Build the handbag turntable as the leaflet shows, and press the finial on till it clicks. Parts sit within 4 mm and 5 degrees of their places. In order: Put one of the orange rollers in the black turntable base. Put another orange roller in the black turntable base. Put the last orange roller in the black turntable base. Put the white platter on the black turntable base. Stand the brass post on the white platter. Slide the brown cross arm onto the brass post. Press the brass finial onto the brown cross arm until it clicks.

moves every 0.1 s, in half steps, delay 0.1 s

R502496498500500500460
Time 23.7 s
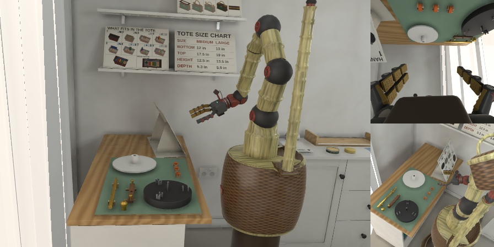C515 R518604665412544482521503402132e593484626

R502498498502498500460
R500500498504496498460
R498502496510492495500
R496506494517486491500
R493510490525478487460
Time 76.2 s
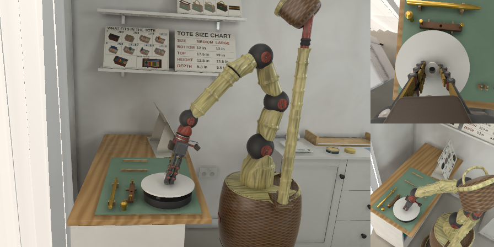C515 R490652584473596494475499597037e584516608

hold
hold
hold
hold
hold
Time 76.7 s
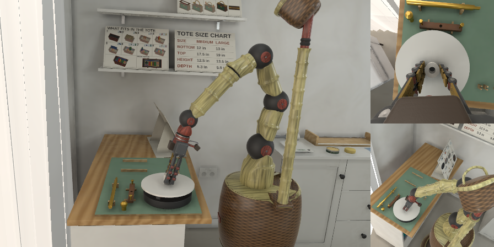C515 R490652584473596494475499597050e584516608

hold
hold
R502482502
R502464502
R498444502498498500500
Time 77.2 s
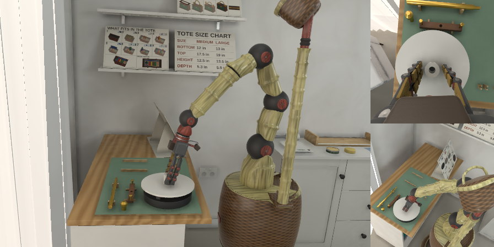C515 R490651584473596494475499597058e585515609

R492434502498494500474
R478442503500486502500
R464458502500476502500
R446478503498464504500
R430490504498454506500
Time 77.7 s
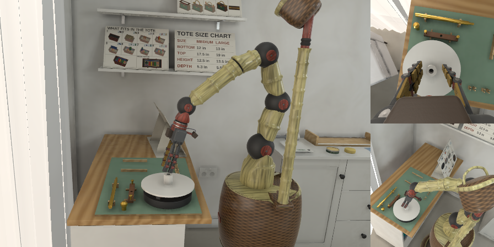C515 R485638585473596491465499594058e589514610

R417496507498446508500
R411498507498438508500
R405500507498436508500
R405502507497436510500
R405502507495436510500
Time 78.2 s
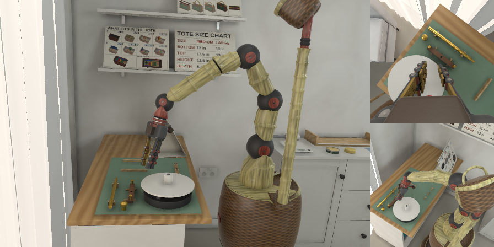C515 R463637586478595476424499564032e568518610

R409502507495436510500
R411508507497438510500
R418518505497442510500
R430532504498452508500
R446546505498462506500
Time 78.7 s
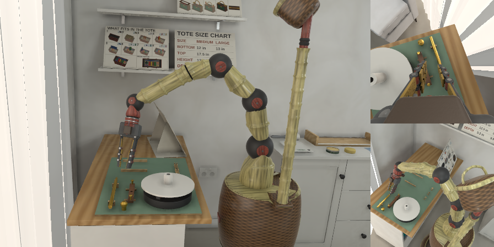C515 R436641587492593463400494507032e534533612

R464560504498474506500
R480568503500484504500
R494560502
R500546502
R502524502
